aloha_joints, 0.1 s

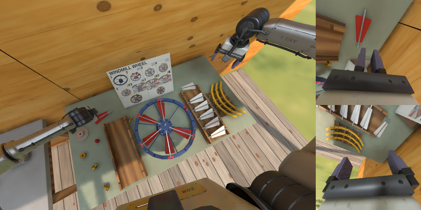R joints 115 63 -122 95 -80 79 -110, 521 -438 375, 0 0 -100, 68 73 0, 94. L joints 70 57 -102 110 40 -68 7, 499 324 159, 39 20 -90, 80 40 44, 17. Torso joints 484. Base. Head -15 69. Camera 214 -15 801, 35 -9 -93, -26 -97 0
[1.221, 0.989, -1.786, 1.928, 0.696, -1.188, 0.123, 0.18, 2.004, 1.107, -2.132, 1.654, -1.397, 1.386, -1.914, 1.00, 0.484, 0.000, 0.000, 0.000, -0.260, 1.199]

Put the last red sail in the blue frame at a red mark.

[1.220, 0.991, -1.787, 1.932, 0.695, -1.190, 0.126, 0.18, 2.004, 1.108, -2.133, 1.657, -1.396, 1.387, -1.913, 1.00, 0.484, 0.018, 0.003, -0.082, -0.260, 1.198]
